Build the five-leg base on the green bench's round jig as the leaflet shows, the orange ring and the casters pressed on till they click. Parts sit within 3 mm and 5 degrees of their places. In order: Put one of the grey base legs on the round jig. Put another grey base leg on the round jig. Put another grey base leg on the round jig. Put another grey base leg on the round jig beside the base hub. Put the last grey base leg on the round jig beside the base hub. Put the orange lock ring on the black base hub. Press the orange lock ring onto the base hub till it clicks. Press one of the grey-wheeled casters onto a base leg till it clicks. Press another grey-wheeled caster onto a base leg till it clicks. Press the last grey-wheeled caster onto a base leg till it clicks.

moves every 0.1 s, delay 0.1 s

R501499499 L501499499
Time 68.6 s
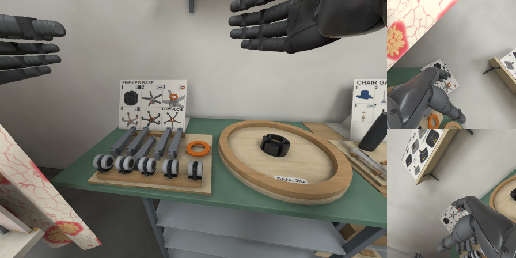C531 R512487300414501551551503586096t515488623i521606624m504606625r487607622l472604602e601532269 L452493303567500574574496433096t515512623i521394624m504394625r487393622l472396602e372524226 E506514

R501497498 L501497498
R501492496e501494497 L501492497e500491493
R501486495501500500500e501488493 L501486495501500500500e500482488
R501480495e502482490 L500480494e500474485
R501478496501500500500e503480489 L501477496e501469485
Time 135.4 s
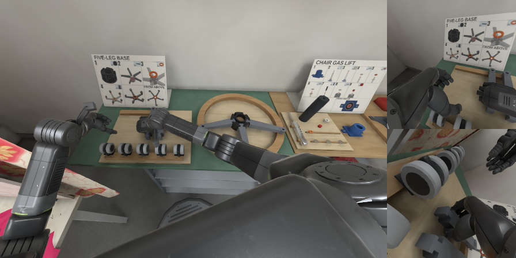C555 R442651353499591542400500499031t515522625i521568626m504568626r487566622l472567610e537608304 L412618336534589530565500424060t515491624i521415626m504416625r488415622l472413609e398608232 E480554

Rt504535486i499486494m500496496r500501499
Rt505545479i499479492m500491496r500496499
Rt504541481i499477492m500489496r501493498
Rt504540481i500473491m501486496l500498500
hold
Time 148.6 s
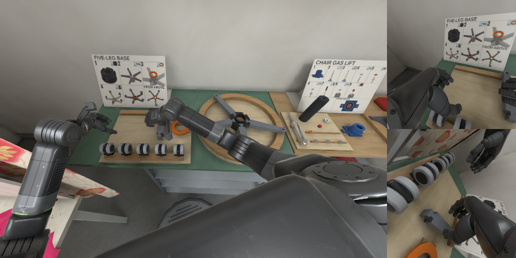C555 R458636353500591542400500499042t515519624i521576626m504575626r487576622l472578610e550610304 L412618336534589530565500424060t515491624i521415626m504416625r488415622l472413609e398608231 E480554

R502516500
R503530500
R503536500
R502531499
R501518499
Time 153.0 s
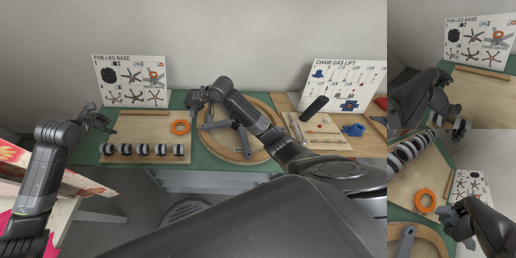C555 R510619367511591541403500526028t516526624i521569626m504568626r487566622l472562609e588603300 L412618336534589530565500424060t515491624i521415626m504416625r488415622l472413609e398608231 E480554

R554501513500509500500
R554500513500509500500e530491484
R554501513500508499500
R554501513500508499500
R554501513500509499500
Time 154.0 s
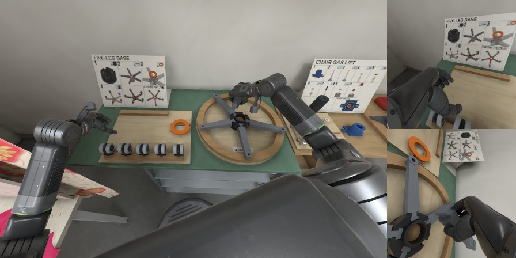C555 R568622382523591535416500554028t515526624i521569626m504568626r487567622l472561609e613591287 L412617336534589530565501424060t515491624i521415626m504416625r488415622l472413609e397608231 E480554

R543522510500508499500
R527527506
R512527502501503499500
R502517500
hold
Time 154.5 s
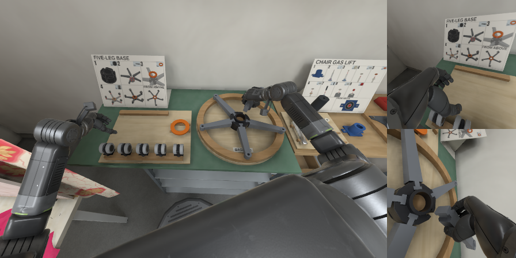C555 R581633385526591533421501561028t515526624i521569626m504568626r487567622l472561609e613594283 L411617336534589530565501424060t515491624i521415626m504416625r488415622l472413609e397608231 E480554

hold
hold
hold
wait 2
R497498499
hold
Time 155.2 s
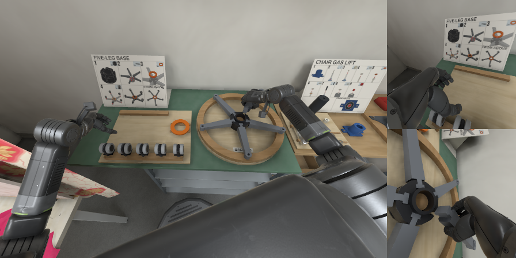C555 R581634385526591533421501561028t515526624i521569626m504568626r487567622l472561609e613594283 L412617336534589530565501424060t515491624i521415626m504416625r488415622l472413609e397608231 E480554

hold
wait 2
R499499499501498499500
R499500499501496498500
R499502499
R499503500
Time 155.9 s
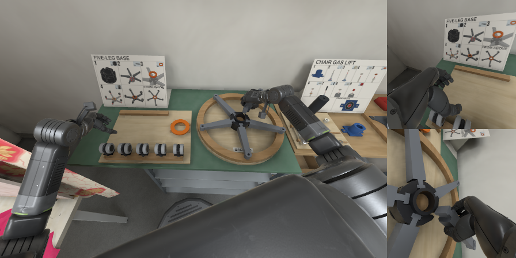C555 R580635385527590535419502558028t515526624i521569626m504568626r487567622l472561609e613594283 L412617336534589530565501424060t515491624i521415626m504416625r488415622l472413609e397608231 E480554

R499504500501500500500
R499503499
R499503499
R499503499
R499504499
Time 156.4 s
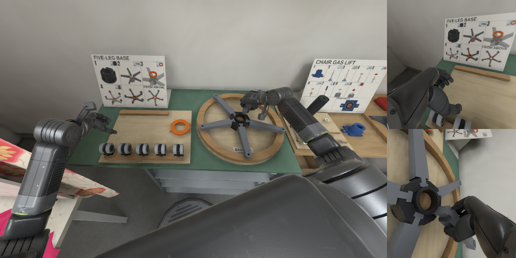C555 R580637385526590535419501558028t515526624i521569626m504568626r487567622l472561609e612595283 L412617336534589530565501424060t515491624i521415626m504416625r488415622l472413609e397608231 E480554

R499504499
R499504499
R499503499
R499504499
R499504499
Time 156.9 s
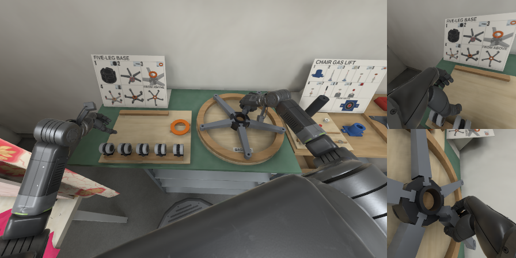C555 R580640385526590535419501558028t515526624i521569626m504568626r487567622l472561609e611596283 L412617336534589530565501424060t515491624i521415626m504416625r488415622l472413609e397608231 E480554

R499504499
R499504499
R499504499
R499504499
R499504500
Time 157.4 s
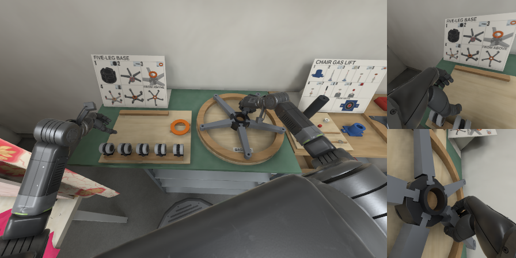C555 R580643385527590535419501558028t515526624i521569626m504568626r487567622l472561609e611597282 L412617336534589530565501424060t515491624i521415626m504416625r488415622l472413609e397608231 E480554

R499505500
R499504500
R500504499
R500504499
R499504499
